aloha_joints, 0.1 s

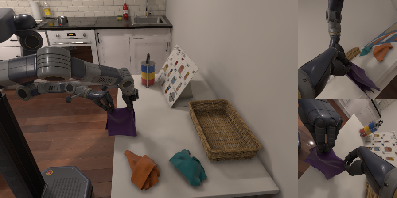R joints 11 101 -129 61 -30 42 107, 578 -18 984, 14 -12 -98, 1 99 -12, 0, tips 17 43 122, 23 58 125, 6 57 125, -10 43 56, -22 41 51. L joints 33 -15 -52 107 14 -20 -23, 477 -18 977, 60 -32 -74, -68 28 -68, 0, tips 14 -39 125, 22 -50 125, 7 -50 126, -10 -43 56, -22 -42 51. Torso joints 659. Base. Camera 604 -872 1604, 7 83 -55, 100 -8 0
[0.574, -0.257, -0.913, 1.870, 0.251, -0.352, -0.404, 0.00, 0.014, -0.039, 0.125, 0.022, -0.050, 0.125, 0.007, -0.050, 0.126, -0.010, -0.043, 0.056, -0.022, -0.042, 0.051, 0.192, 1.763, -2.258, 1.062, -0.516, 0.728, 1.872, 0.00, 0.017, 0.043, 0.122, 0.023, 0.058, 0.125, 0.006, 0.057, 0.125, -0.010, 0.043, 0.056, -0.022, 0.041, 0.051, 0.659, 0.000, 0.000, 0.000]

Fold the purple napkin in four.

[0.435, -0.251, -0.735, 1.876, 0.417, -0.337, -0.524, 0.00, 0.017, -0.063, 0.115, 0.020, -0.038, 0.121, 0.005, -0.039, 0.120, -0.011, -0.043, 0.056, -0.022, -0.042, 0.051, 0.153, 1.748, -2.250, 1.036, -0.551, 0.731, 1.915, 0.00, 0.018, 0.056, 0.117, 0.022, 0.049, 0.122, 0.005, 0.050, 0.121, -0.010, 0.043, 0.056, -0.021, 0.041, 0.052, 0.657, 0.000, 0.000, 0.000]
